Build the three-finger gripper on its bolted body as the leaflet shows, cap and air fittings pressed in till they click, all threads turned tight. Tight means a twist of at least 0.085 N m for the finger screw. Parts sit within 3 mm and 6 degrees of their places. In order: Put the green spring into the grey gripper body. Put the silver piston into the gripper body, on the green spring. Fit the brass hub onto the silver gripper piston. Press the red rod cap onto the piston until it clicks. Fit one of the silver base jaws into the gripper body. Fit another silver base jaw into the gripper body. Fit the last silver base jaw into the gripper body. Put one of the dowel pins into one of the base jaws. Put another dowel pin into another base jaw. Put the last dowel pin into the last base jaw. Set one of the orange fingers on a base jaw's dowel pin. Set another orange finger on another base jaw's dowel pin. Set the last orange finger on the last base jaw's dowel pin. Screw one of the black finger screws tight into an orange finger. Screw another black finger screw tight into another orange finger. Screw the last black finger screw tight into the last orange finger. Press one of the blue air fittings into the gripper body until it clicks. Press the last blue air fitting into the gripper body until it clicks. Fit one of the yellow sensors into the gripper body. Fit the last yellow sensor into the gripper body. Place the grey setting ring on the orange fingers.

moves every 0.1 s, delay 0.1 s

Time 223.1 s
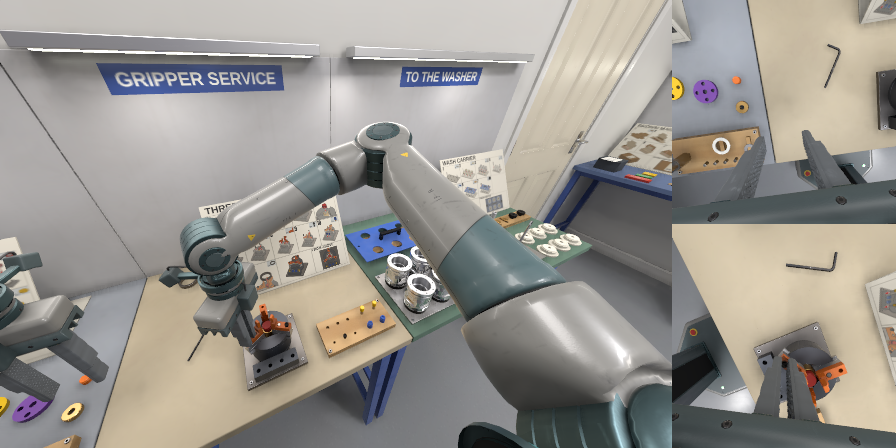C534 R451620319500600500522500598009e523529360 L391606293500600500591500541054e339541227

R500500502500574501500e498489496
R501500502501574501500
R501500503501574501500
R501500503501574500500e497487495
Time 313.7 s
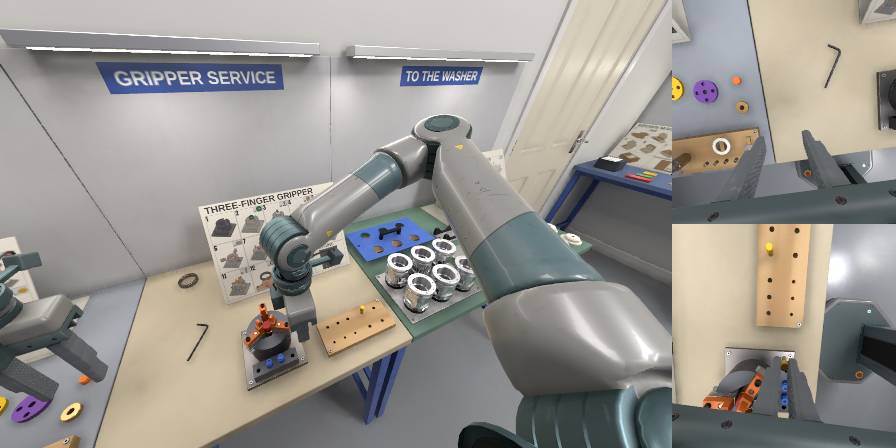C534 R479622322501600501535500406011e550527364 L391606293500600500591500541054e339540227

R489514490
R497508496500498501500
hold
hold
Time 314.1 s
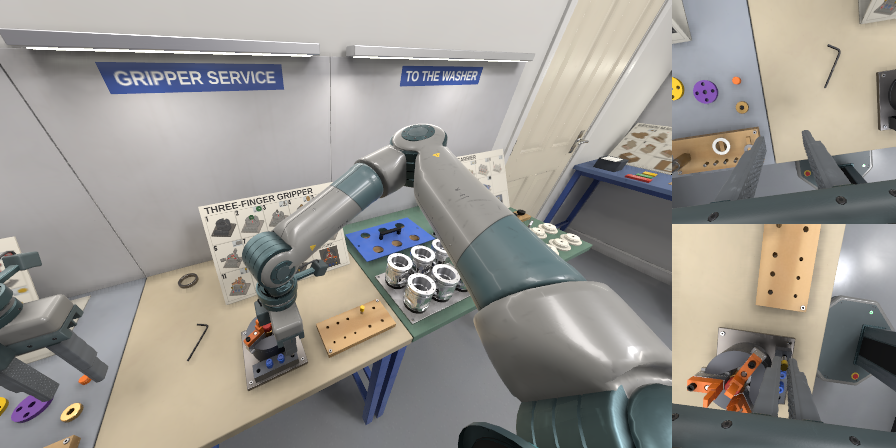C534 R474626318500600500541500409011e541531364 L391606293500600500591500541054e339540227

hold
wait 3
R502500500
hold
R502500500
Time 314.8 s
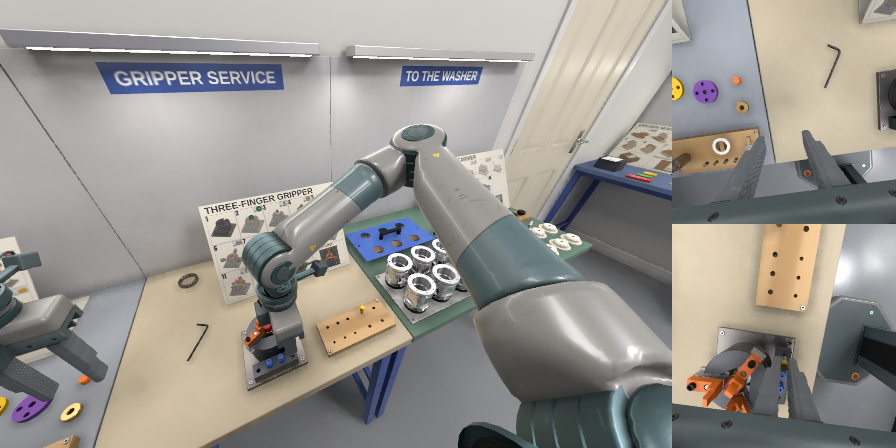C534 R474626318500600500542500409011e541531364 L391606293500600500591500541054e339540227

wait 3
R501501499
R501502499
R502504500e499502500
R502505500e499501500
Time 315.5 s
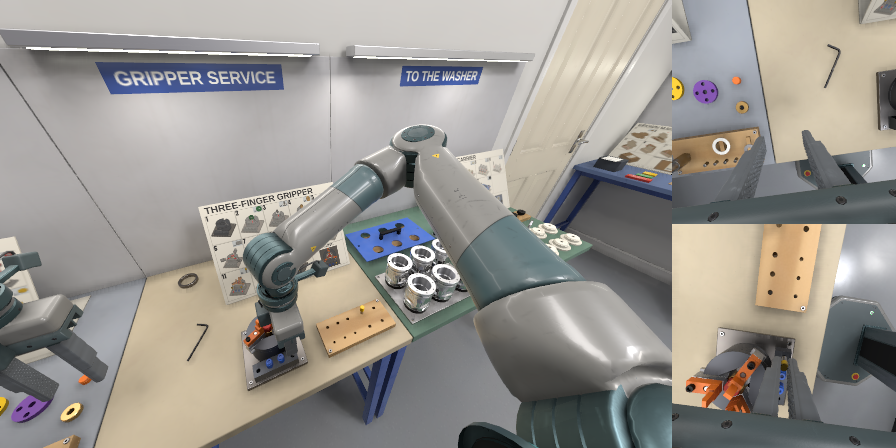C534 R475627318500600500542500409011e541532364 L391606293500600500591500541054e339540227

R501504500
R500502500
R499502499
hold
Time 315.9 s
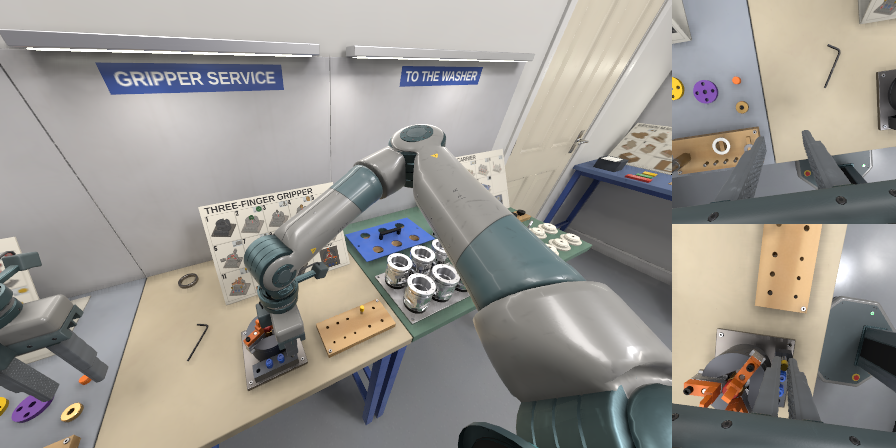C534 R475628319500600500542500409011e540532364 L391606293500600500591500541054e339540227

R500502498
R502502498
R503502499
R502504500
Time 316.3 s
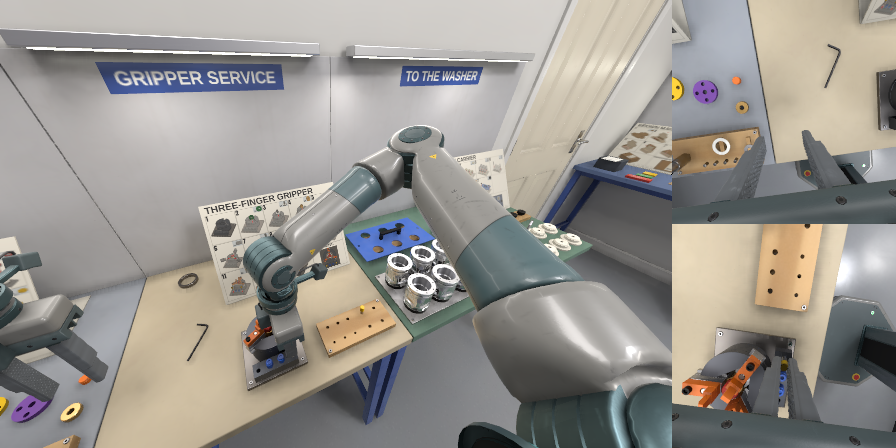C534 R474628318500600500542500409011e540532364 L391606293500600500591500541054e339540227

R501505500
R501506500
R501506500
R502506499
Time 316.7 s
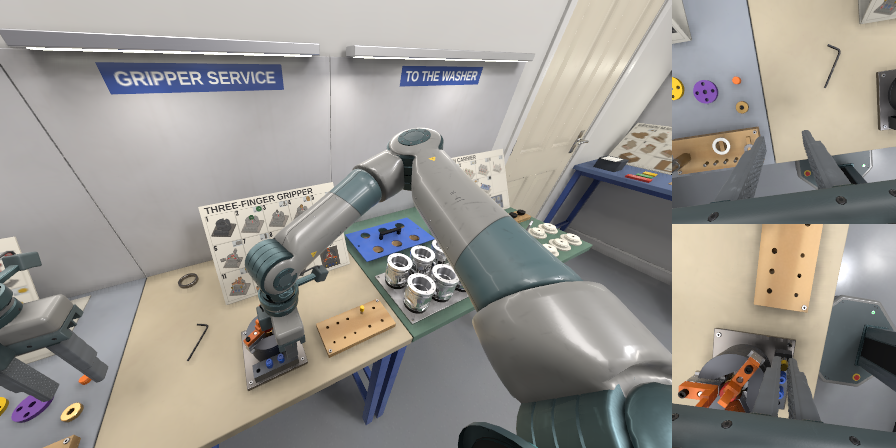C534 R474630318500600500542500409011e540534364 L391606293500600500591500541054e339540227

R502506499
R502505499
hold
R501501500
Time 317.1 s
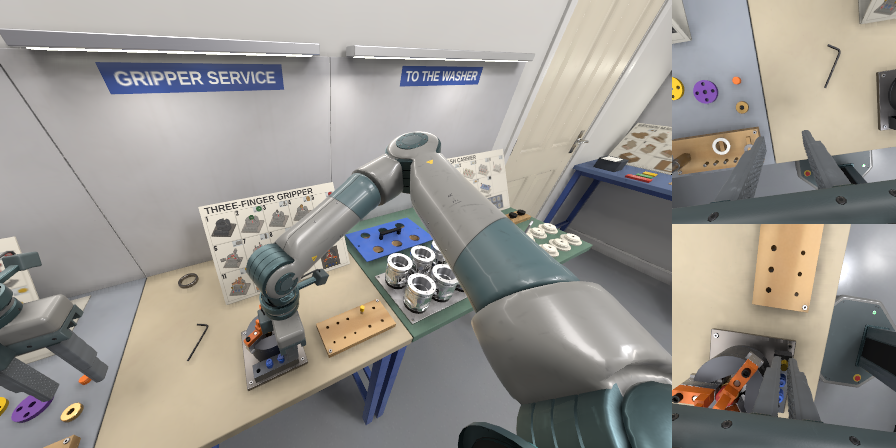C534 R475632318500600500542500409011e540535364 L391606293500600500591500541054e339540227

hold
hold
R501500500500500500512
hold
hold
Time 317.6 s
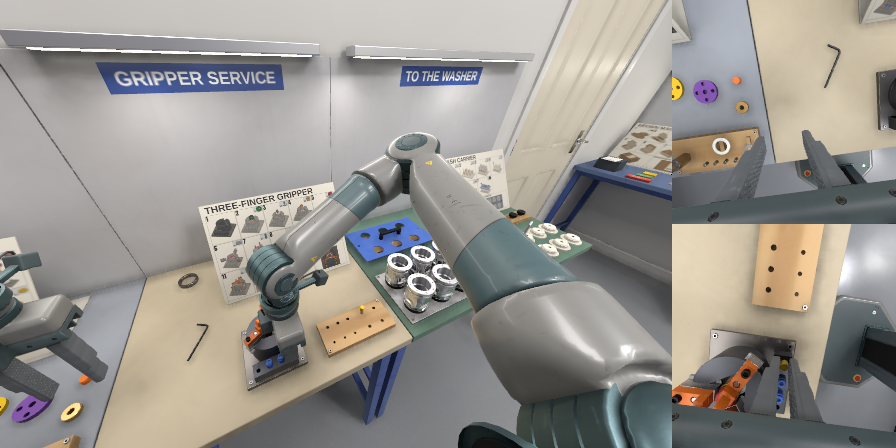C534 R474633318500600500542500409023e540536365 L391606293500600500591500541054e339540227

hold
R502496499
R502487500
R505476502
R515468510
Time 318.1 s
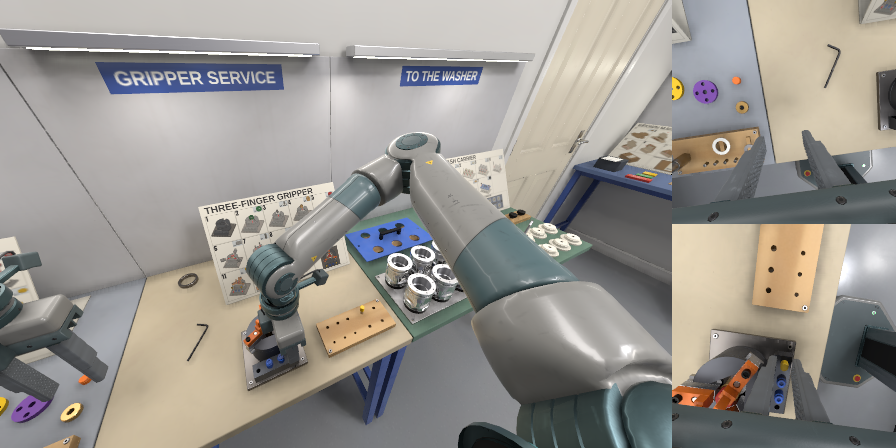C534 R475632318500600500542500409023e540535364 L391606293500600500591500541054e339540227

R528467518
R540474527e560483498
R548485532
R551495534
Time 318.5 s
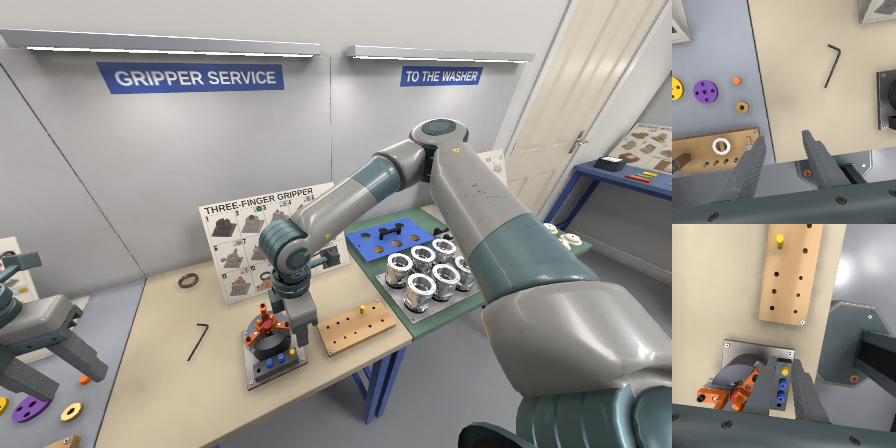C534 R482621324500600500542500409023e553528364 L391606293500600500591500541054e339540227

R552502535
R551507535e566512490
R551512535e563513487
R550516534
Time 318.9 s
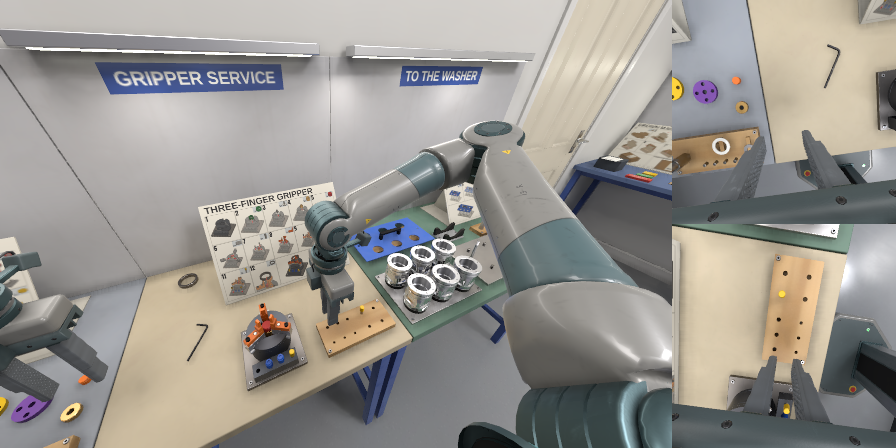C534 R498621335499600499542500409023e576530362 L391606293500600500591500541054e338540226

R547519532
R539523526
R529525519
R517524511
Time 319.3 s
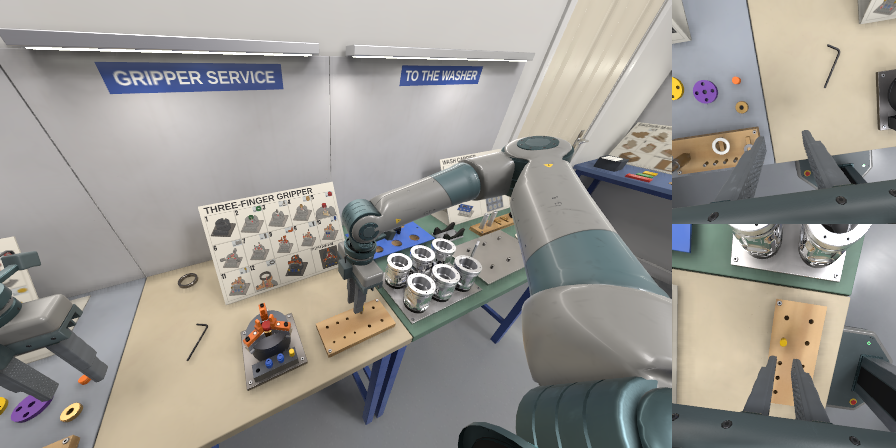C534 R514627347499600499542500409023e595536356 L391606293500600500591500541054e338540227

R507520504
R502511501
R500505499
hold
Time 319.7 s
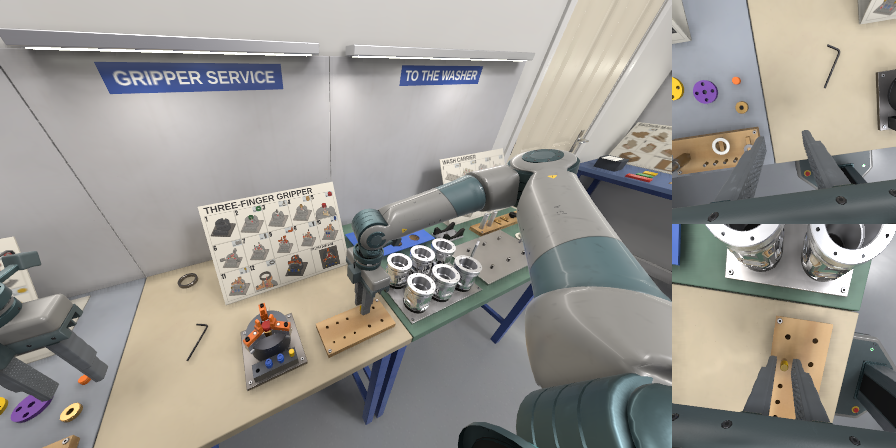C534 R518634349500600499542499409023e599541355 L391606293500600500591500541054e338540227

hold
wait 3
R499499499
hold
hold
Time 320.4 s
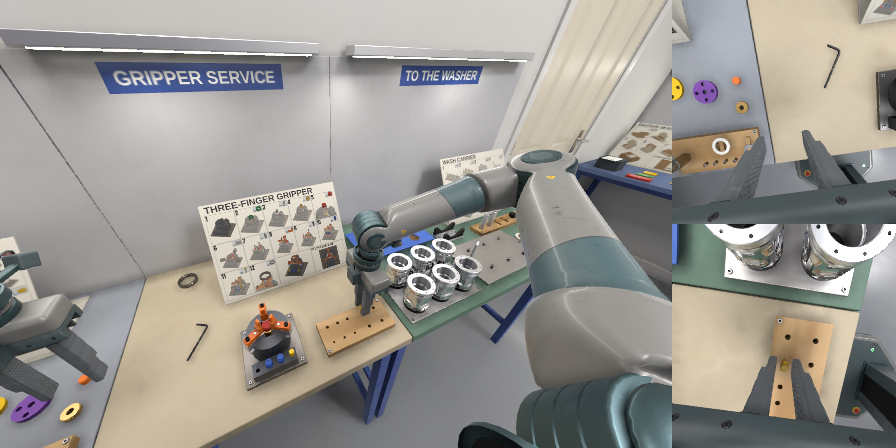C534 R518635349500600500542500409023e599541356 L391606293500600500591500541054e338540227

hold
R500499499500500500478
hold
hold
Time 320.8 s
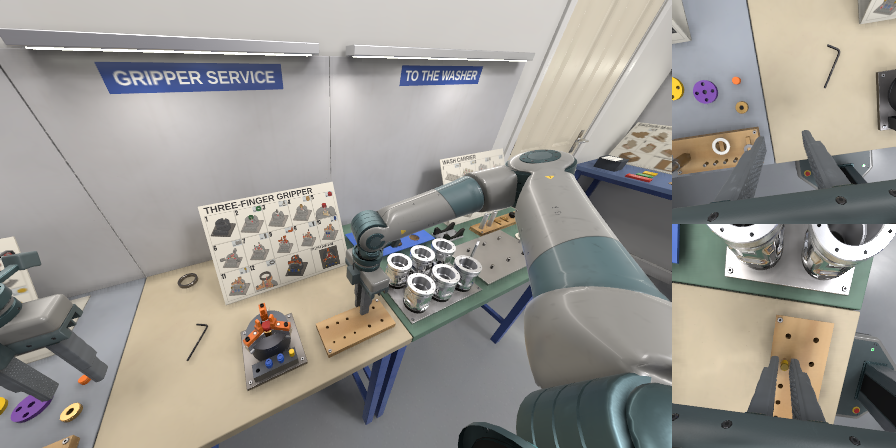C534 R518635349500600500542500409011e599541356 L391606293500600500591500541054e338540227

hold
R501499499
R501494499e498494500
R500485499
R492475494
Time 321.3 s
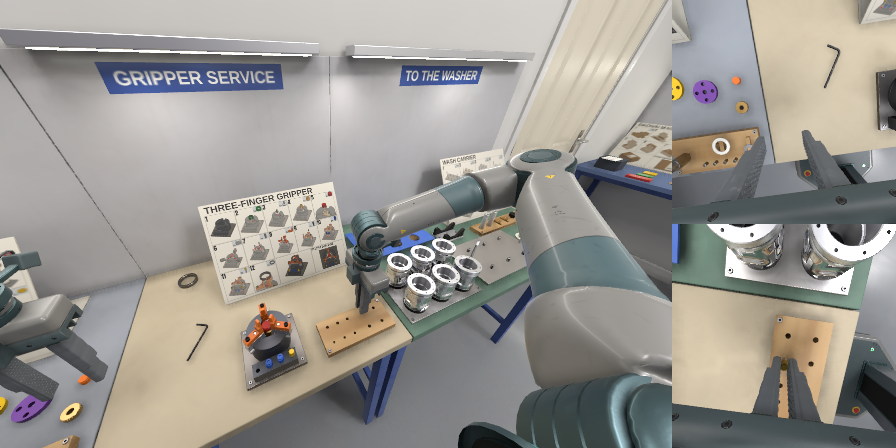C534 R518634349500600500542500409011e598541356 L391606293500600500591500541054e338540227

R479469485
R465468476
R454470469e445475515
R447475465500500500500e435474515
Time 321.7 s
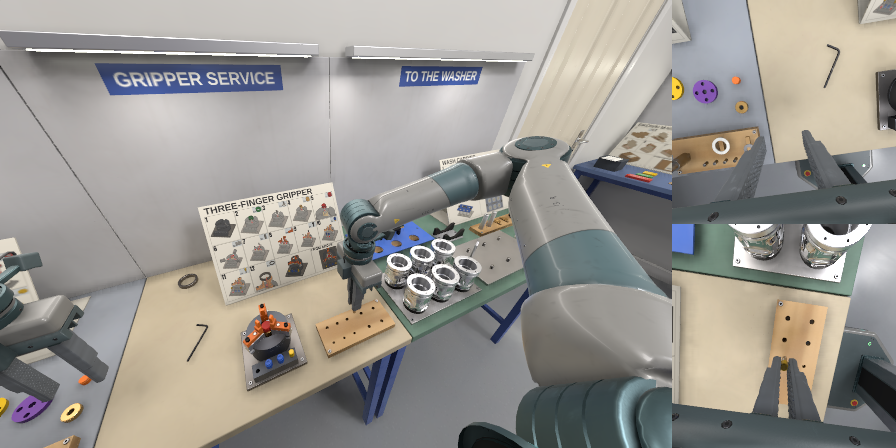C534 R510625345500600500542500409011e593535357 L391606293500600500591500541054e338541227

R445478464
R444482463
R444485463
R444489463e425487502
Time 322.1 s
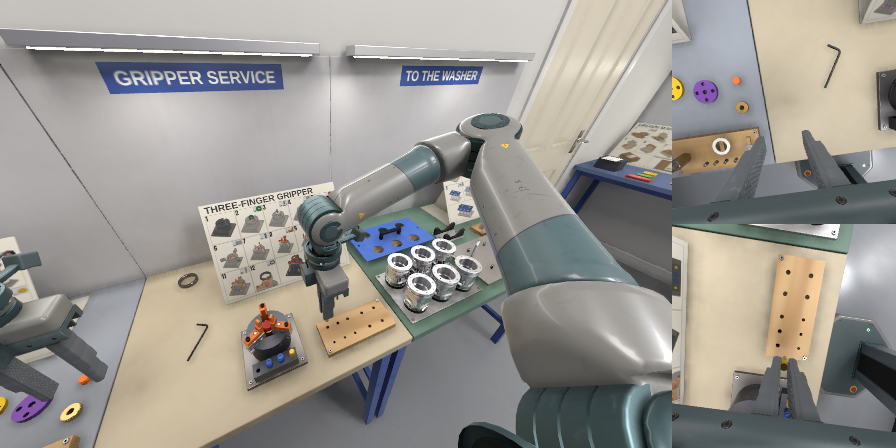C534 R492617333501600500541500409011e571526362 L391606293500600500591500541054e339540227

R443492463
R443497462
R443502462
R448512465
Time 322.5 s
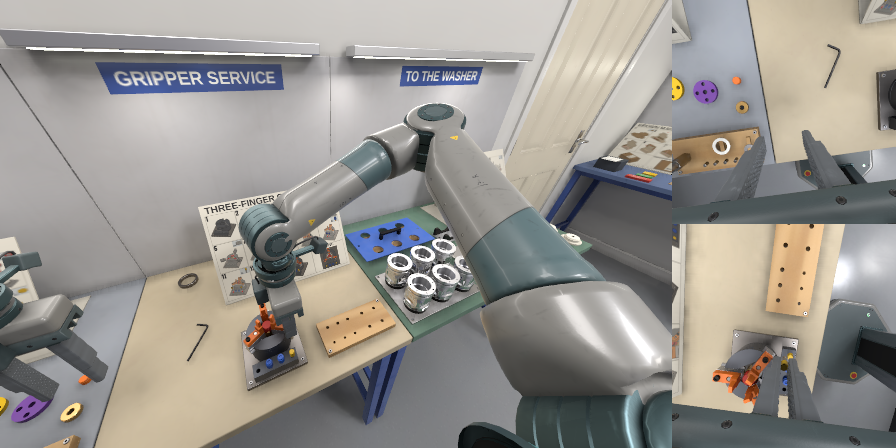C534 R472615320501600500541500409011e545522362 L391606293500600500591500541054e339540227

R455521470e440514491
R469527479
R483526488
R494519495
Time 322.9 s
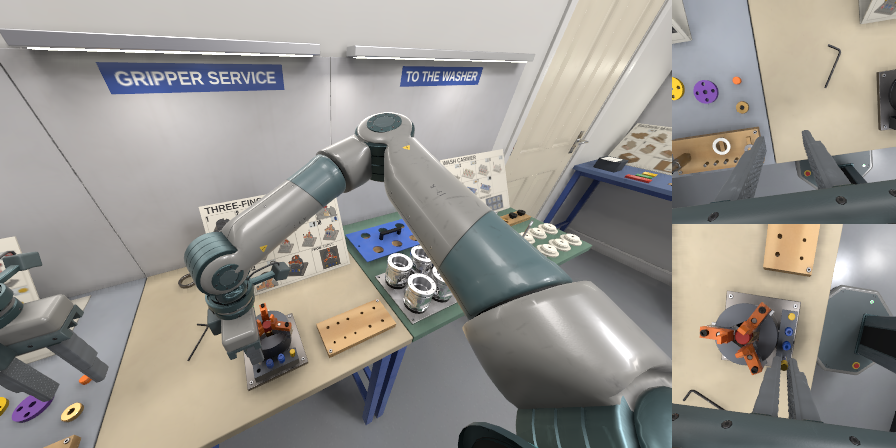C534 R458622311501600500541500409011e523526359 L391606293500600500591500541054e339540227

hold
R501503500
hold
hold
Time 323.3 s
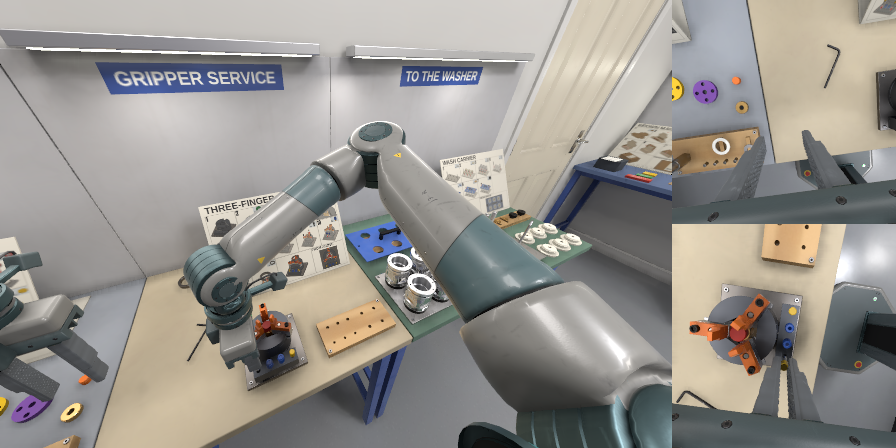C534 R456626310500600500541500409011e520530359 L391606293500600500591500541054e339540227

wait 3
R502499499
R503499499
hold
hold
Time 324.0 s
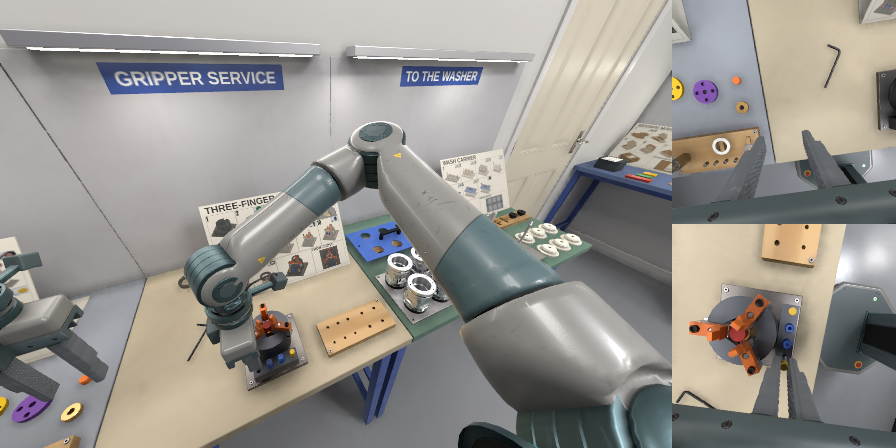C534 R457626310500600500541500409011e520530359 L391606293500600500591500541054e339540227

hold
hold
R501501499
R501502499
R501504499
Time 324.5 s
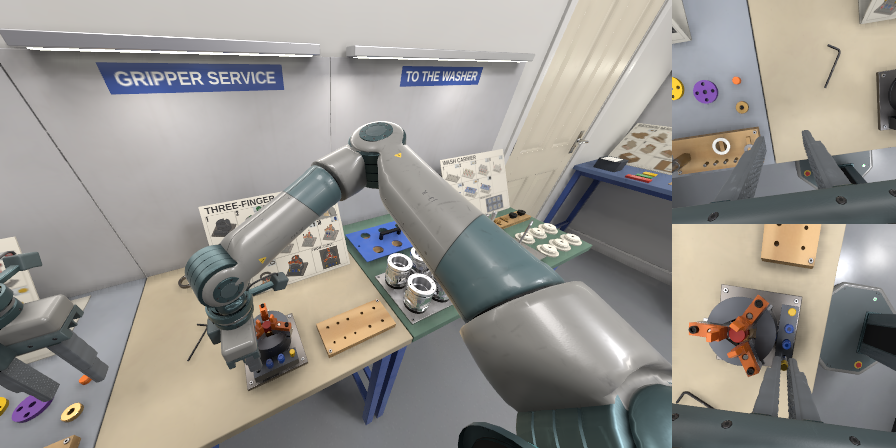C534 R457626310500600500541500409011e520530359 L391606293500600500591500541054e339540227

R502505500
R502505500
R501503500
hold
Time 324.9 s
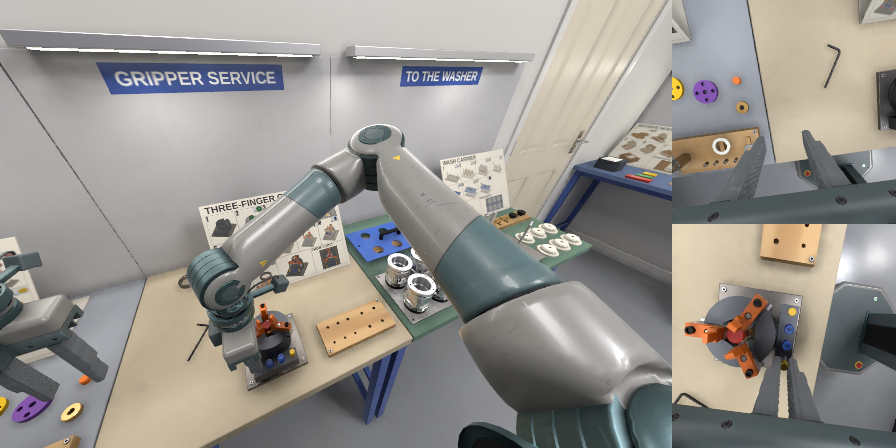C534 R457628310500600500541500409011e520531359 L391606293500600500591500541054e339540227

R500501499
R501500499
R502500498
R502501499
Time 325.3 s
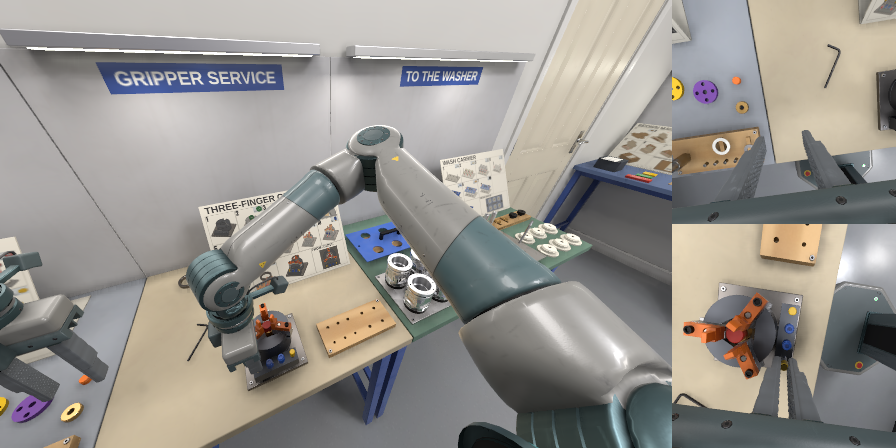C534 R457628310500600500541500409011e520531359 L391606293500600500591500541054e339540227

R502503499
R502505500
R502506500
R502506500
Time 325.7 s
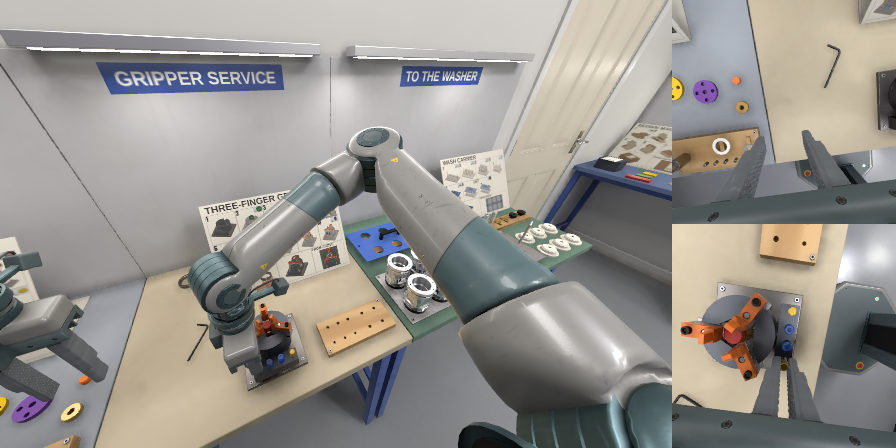C534 R457630310500600500542500409011e520532359 L391606293500600500591500541054e339540227

R501506500
R501506499
R501505499
R501504499
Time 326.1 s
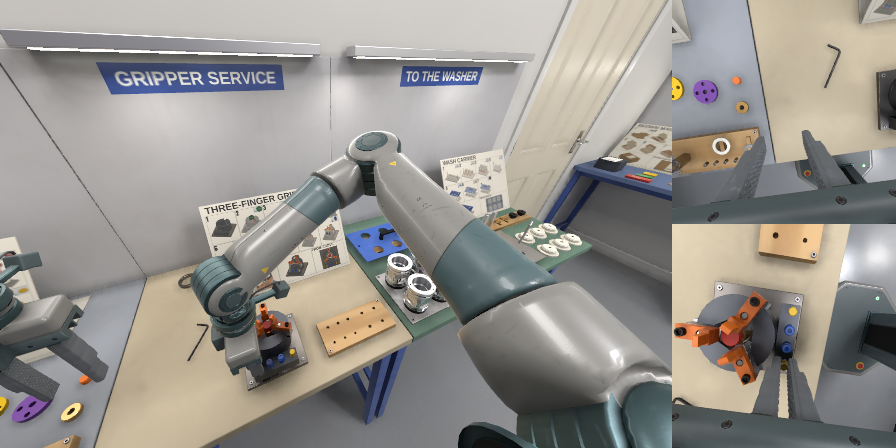C534 R457632310500600500541500409011e519534360 L391606293500600500591500541054e339540227

hold
hold
R502500500500500500510 L501499502500500500522
R502500500500500500508 L501497514
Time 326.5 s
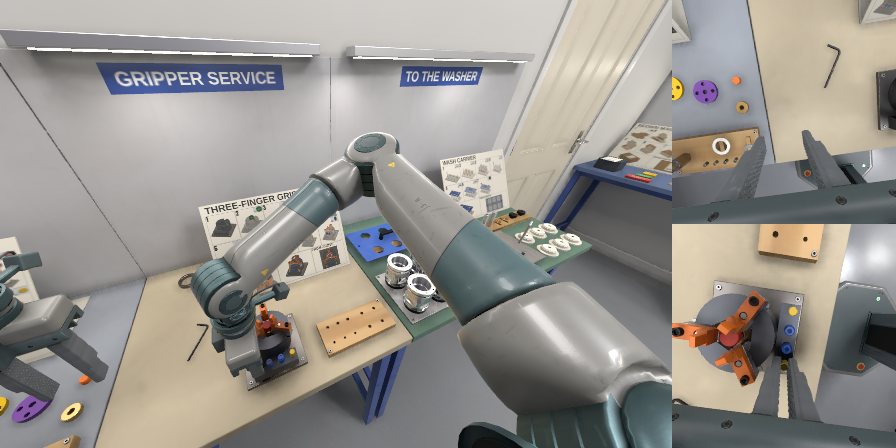C534 R457633310500600500541500409013e519535360 L391606293500600500591500541055e339540227

R501498500 L500495530
R502487500 L498496548501500501500
R505475502 L495501559501501501500
R516464509e525474502 L493508565e514502549
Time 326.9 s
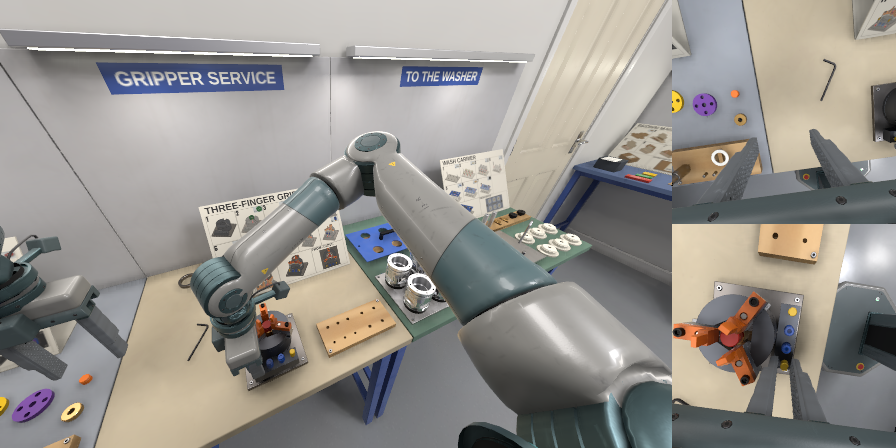C534 R457631310500600500541500409019e519534359 L391605304500600500591500541076e340540234

R530460517e542471504 L491515566e516505549
R541462525 L490520566e517508548
R549468529 L490522565501501501500e519512548
R552474531 L489523565e521514548
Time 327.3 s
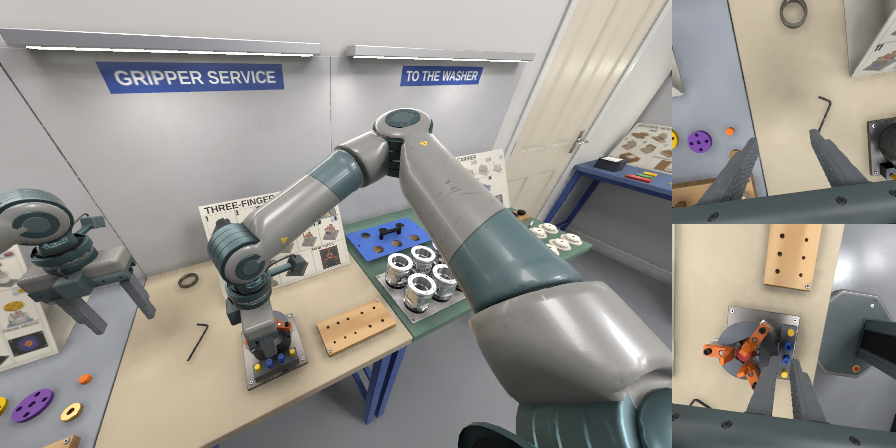C534 R466618316500600500542500409019e531525360 L387610326500600500591500540076e345541250

R554478532 L488524565e524513548
R554481533 L488524564e527516549
R555484533 L489523564e531517550
R555486534 L489523564501499501500e536518552
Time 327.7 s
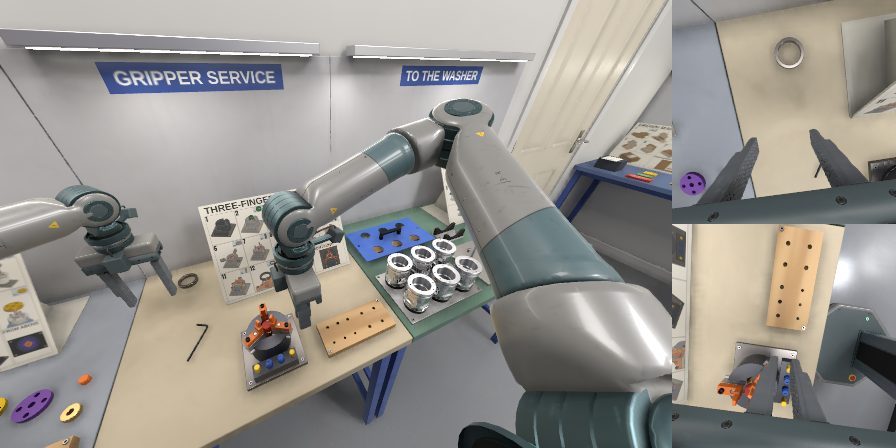C534 R484611327499600500542500409019e556521361 L383619348501600499592500540076e353545266

R556487534 L488523564e541519553
R555488534 L488522562e546517552
R555490534 L489520557501499501500
R555493534 L491516546
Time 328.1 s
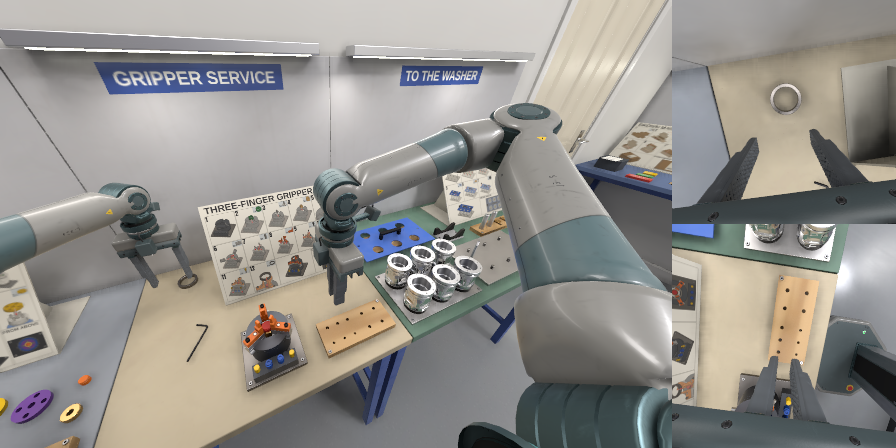C534 R502607339499600500542500409019e581522358 L379627369501600499591500540076e365551283

R555494533 L493512533
R553496532e555515477 L495506519502499501500
R548498528e546514478
R538500523e535511482
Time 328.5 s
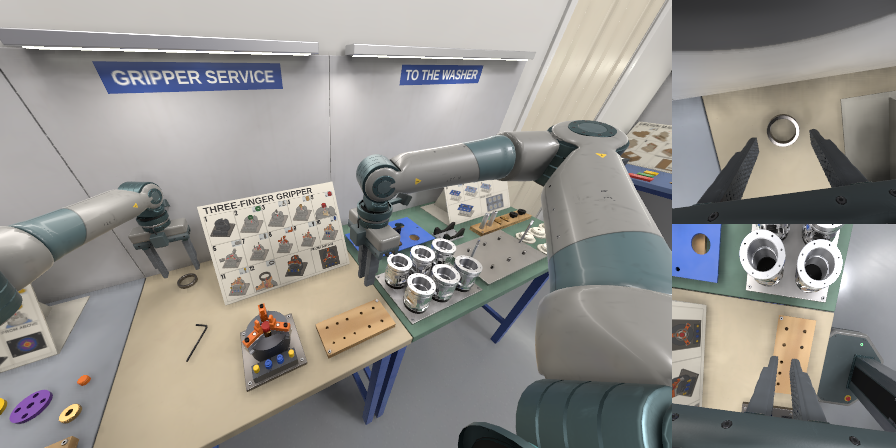C534 R520605350499600500542500409019e603527350 L377631380501600499591500541076e378555295

R528502516
R515502510
hold
hold
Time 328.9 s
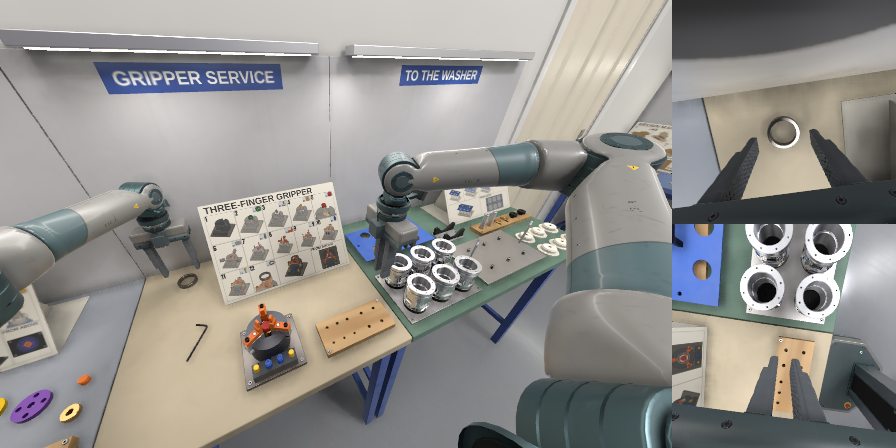C534 R530606357499600500542500409019e614531344 L377631381500600500591500542076e378555295

R500499498
hold
hold
hold
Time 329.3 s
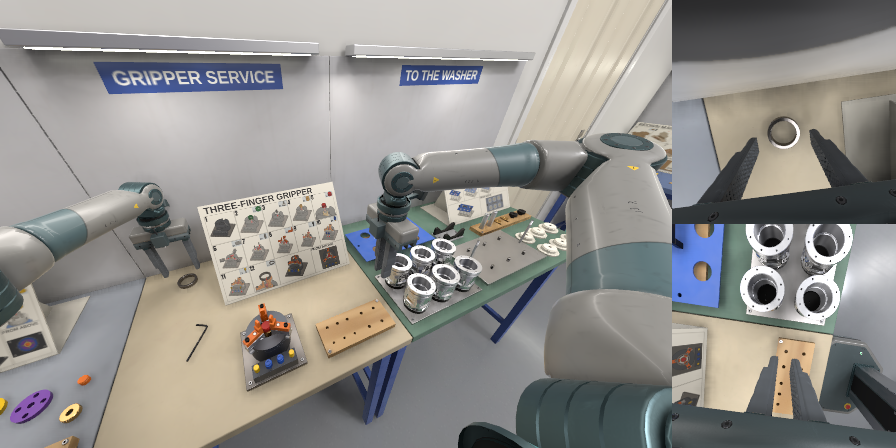C534 R530606357500600500542500409019e614531344 L377631381500600500591500542076e378555295

hold
R498498498 L499499498
R497498498 L499499497
hold
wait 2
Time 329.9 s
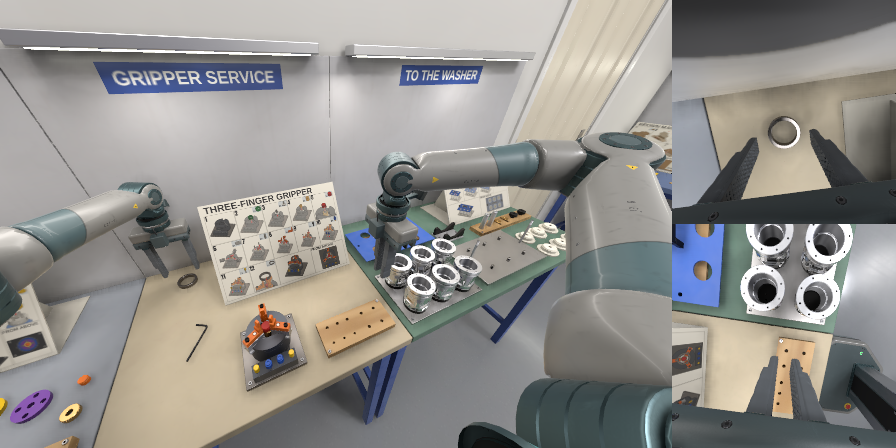C534 R529606356500600500542500409019e613531344 L376631381500600500591500542076e378555295

hold
L500508498
L500517498
L500525498
L500526499
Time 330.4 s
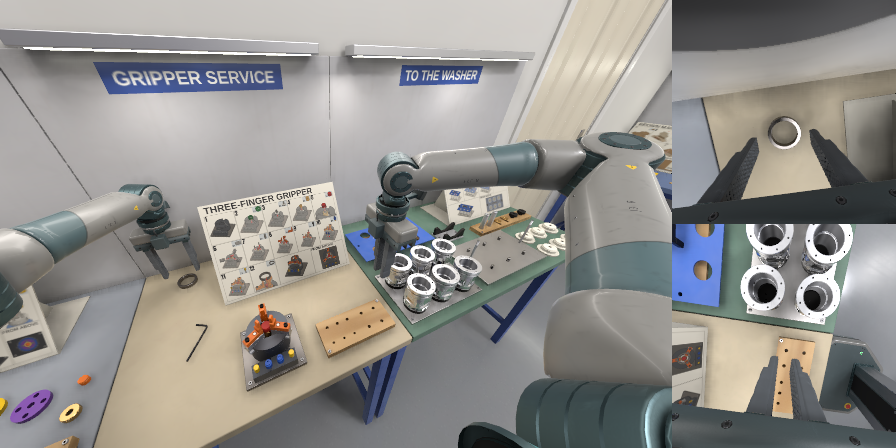C534 R529606356500600500541500409019e613531345 L376633381500600500591500542076e378556295

L500523498
L501518498
L500510498
hold
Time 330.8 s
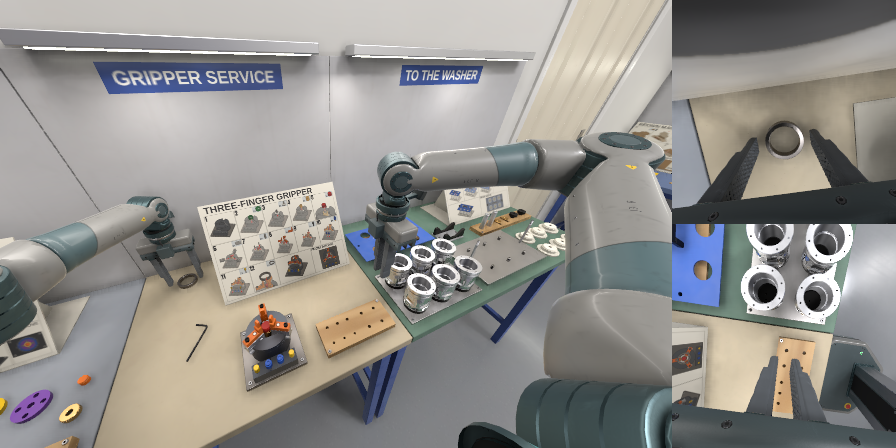C534 R529606356500600500541500409019e613531344 L376641381500600500591500542076e379561295

hold
hold
L500499498500500500474
hold
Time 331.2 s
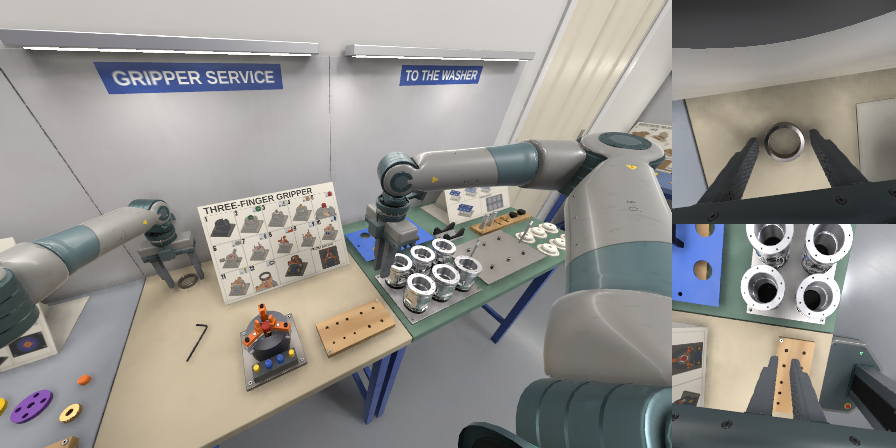C534 R529606356500600500541500409019e613531345 L376643381500600500591500542076e379562296

hold
hold
L501497498
L504489494
L509478489500501500490
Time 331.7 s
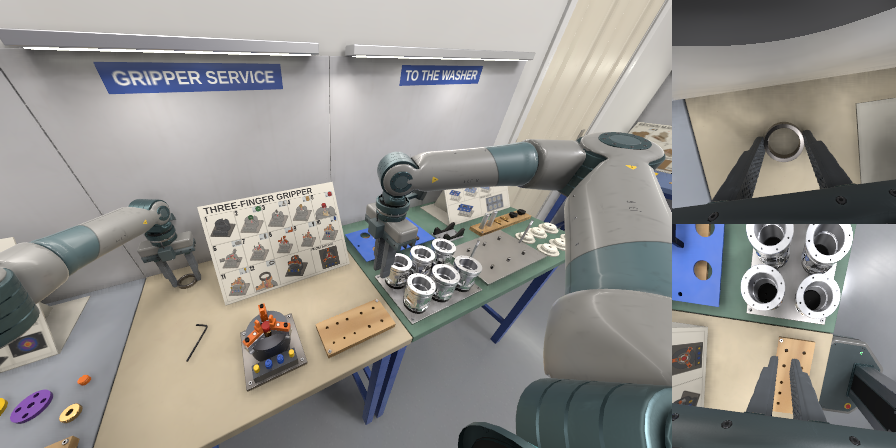C534 R529606356500600500541500409019e613531344 L377642380500600500591500542057e379562296

L518466479501502500500
L528460469501502500500
L535459461501503500500
L539461458
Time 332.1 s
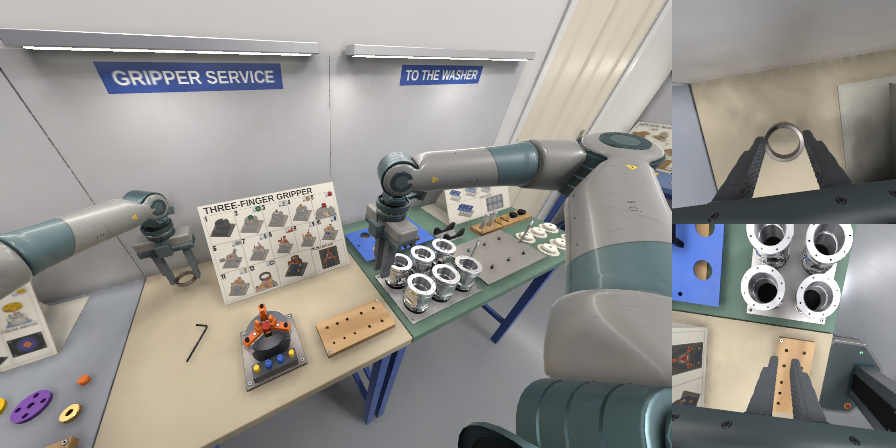C534 R529606356500600500541500409019e614531344 L383632374499600502592500540057e372555290

L543465458500503499500
L547468460
L551470462
L553472464
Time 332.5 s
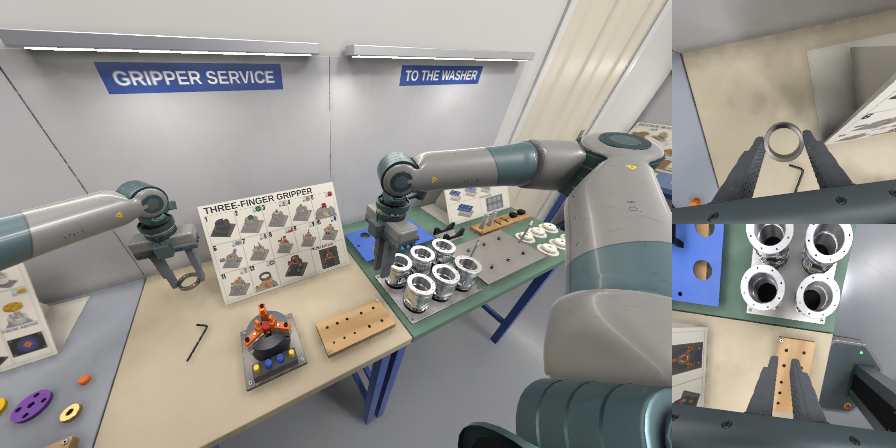C534 R529606356500600500541500409019e613531345 L398621360499600503593500537057e363548281

L556474467
L558477469e509482507
L560480469e513482511
R500499499 L560482469499499500500e517484515
